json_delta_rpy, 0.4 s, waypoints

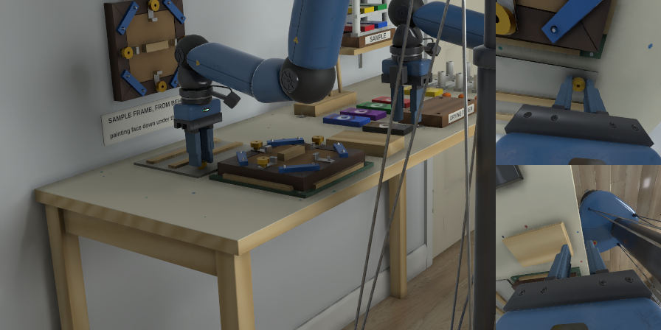R 239 -140 85, 0 0 -100, -99 -17 0, 32. L 489 229 31, 0 0 -100, -14 99 0, 25. Base. Camera -863 1221 500, 74 -61 -28, -65 -76 -6

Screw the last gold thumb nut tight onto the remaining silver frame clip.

{"right": {"position": {"x": 0.1, "y": -0.1, "z": 0.3}}, "left": {"position": {"x": -17.6, "y": -8.5, "z": 42.1}, "rotation": {"roll": 0.0, "pitch": 0.4, "yaw": 9.2}, "grip": 0.00}}
